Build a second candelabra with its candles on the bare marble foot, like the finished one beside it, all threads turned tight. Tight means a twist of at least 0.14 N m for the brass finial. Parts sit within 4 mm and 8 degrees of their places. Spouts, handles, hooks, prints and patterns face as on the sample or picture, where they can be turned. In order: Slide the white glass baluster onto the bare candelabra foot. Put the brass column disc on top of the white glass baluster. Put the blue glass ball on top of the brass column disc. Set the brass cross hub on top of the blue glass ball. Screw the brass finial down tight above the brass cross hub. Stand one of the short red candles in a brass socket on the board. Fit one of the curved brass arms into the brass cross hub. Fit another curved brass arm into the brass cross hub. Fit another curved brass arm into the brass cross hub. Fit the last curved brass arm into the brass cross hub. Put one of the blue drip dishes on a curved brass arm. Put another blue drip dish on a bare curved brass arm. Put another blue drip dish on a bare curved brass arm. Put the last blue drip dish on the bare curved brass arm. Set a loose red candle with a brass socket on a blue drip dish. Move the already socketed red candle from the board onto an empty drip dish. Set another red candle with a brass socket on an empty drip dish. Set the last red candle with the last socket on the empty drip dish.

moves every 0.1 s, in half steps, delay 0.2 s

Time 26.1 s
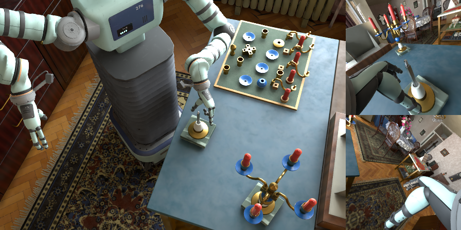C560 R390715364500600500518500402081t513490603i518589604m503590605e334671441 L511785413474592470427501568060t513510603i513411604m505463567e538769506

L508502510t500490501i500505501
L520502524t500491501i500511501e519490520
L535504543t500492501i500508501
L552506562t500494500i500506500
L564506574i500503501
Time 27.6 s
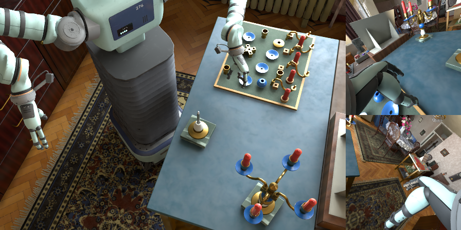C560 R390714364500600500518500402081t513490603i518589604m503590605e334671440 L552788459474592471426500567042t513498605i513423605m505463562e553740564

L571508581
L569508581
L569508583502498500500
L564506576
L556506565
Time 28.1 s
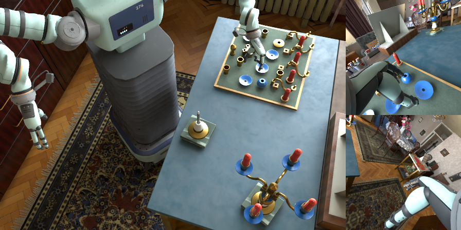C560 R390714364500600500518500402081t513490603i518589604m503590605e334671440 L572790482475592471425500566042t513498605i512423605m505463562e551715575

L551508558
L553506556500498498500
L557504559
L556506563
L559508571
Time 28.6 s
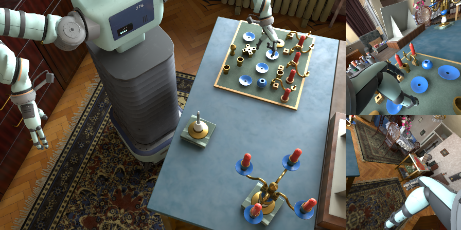C560 R391715364500600500518500402081t513490603i518589604m503590605e334671440 L588791500477593471424501565042t513498605i512423605m505463562e553697567

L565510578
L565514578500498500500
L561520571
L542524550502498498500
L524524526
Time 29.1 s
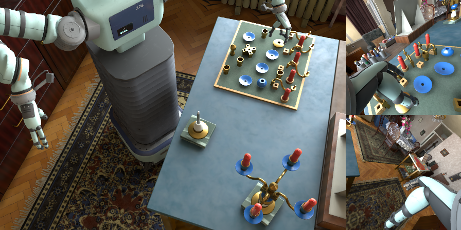C560 R391714364500600500518500402081t513490603i518589604m503590605e334671440 L605793520475592471424500565042t513498605i512423605m505463562e554703569

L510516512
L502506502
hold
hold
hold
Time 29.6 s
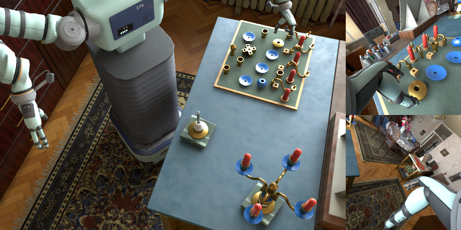C560 R391714364500600500518500402081t513490603i518589604m503590605e334671440 L610797525476593471423500564042t513498605i512423605m505463562e554708570

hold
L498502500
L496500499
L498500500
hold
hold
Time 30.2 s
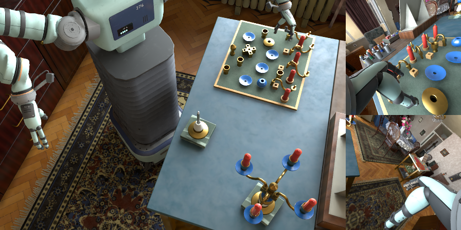C560 R391714364500600500518500402081t513490603i518589604m503590605e334671440 L610797525476593471423500564042t513498605i512423605m505463562e554708570

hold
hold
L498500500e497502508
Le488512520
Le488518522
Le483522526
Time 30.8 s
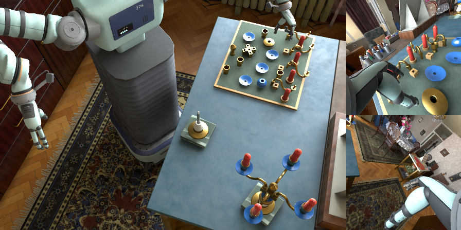C560 R391714364500600500518500402081t513490603i518589604m503590605e334671440 L610797525476593472423500564042t513498605i512423605m505463562e553710572

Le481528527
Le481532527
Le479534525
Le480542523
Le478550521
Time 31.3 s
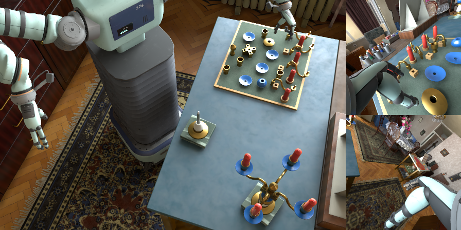C560 R391714364500600500518500402081t513490603i518589604m503590605e334671440 L610797525476593471423500564042t513498605i512423605m505463562e548719579

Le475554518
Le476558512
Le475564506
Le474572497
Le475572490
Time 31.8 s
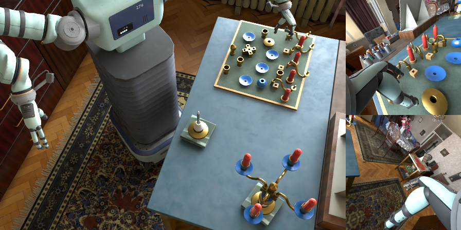C560 R391714364500600500518500402081t513490603i518589604m503590605e334671440 L610797525476593471423500564042t513498605i512423605m505463562e541735583

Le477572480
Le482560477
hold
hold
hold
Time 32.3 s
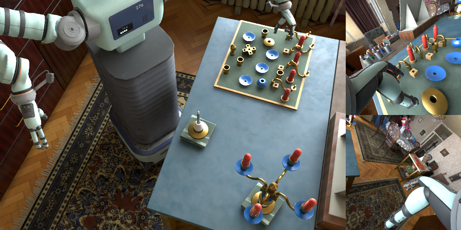C560 R391714364500600500518500402081t513490603i518589604m503590605e334671440 L610797525476593471423500564042t513498605i512423605m505463562e535752578

L495488503500498500500
L491476505500492500500
L484478507500484500500
L476484510500476500500e465504528
L472492511500472500500e457512527
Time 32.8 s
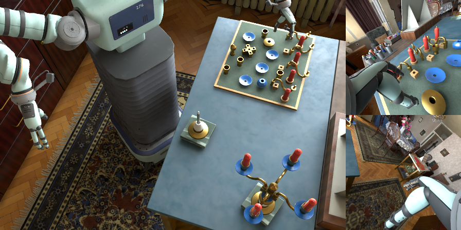C560 R391714364500600500518500402081t513490603i518589604m503590605e334671440 L608793526478593470419500559042t513498605i512423605m505463562e533751582

L469500513500470500500e450524520
L469504513498468500500e442554496
L470508511498468500500e437586463
L472514509500470500500e441592443
L473520505502474500500e450576438
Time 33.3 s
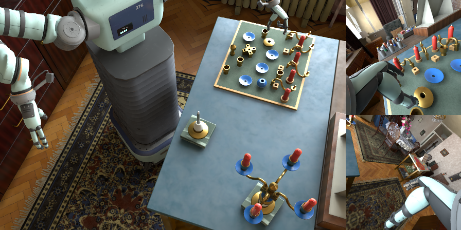C560 R390714364500600500518500402081t513490603i518589604m503590605e334671440 L600792529488593464406501533042t513498605i512423605m505463562e518764582

L480524499500482502500e464552449
L487526494500490502500e479528468
L494520497502496500500e492510488
L498508500
L500502500500500500500
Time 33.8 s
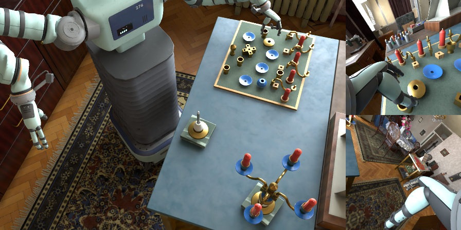C560 R390714364500600500518500402081t513490603i518589604m503590605e334671440 L596797529493593463402500518042t513498605i512423605m505463562e508777570

hold
L500504500
L499514496
L498524489
L498534486
L498538486
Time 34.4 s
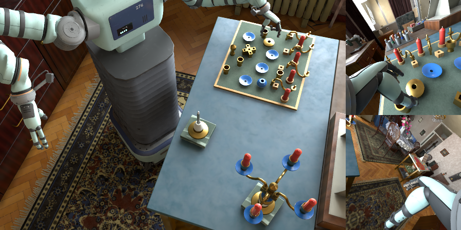C560 R390714364500600500518500402081t513490603i518589604m503590605e334671440 L596800527493593463402500518042t513498605i512423605m505463562e508778569

L498530487
L497522493500498500500
L498512498
hold
hold
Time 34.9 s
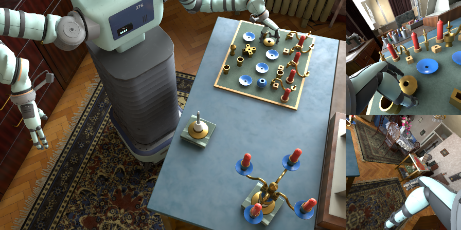C560 R390714364500600500518500402081t513490603i518589604m503590605e334671440 L595807525493593463401500517042t513498605i512423605m505463562e506780565

Lt500498500i500503500
Lt500496500i500505500
Li500505500
Lt500496500i500505500
Lt500497500i500505500
Lt500497500i500505500
Lt500497500i501500500
